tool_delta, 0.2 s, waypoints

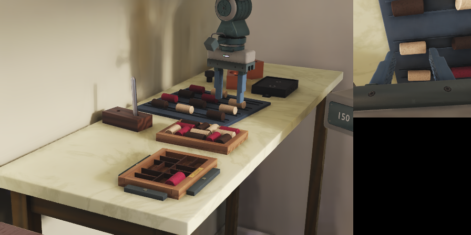R 140 374 1382, 0 100 0, -82 0 57, 51. Base. Camera 1248, 1 30 95, 100 -2 0

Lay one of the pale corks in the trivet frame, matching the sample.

R501501514500500500500 B500500500
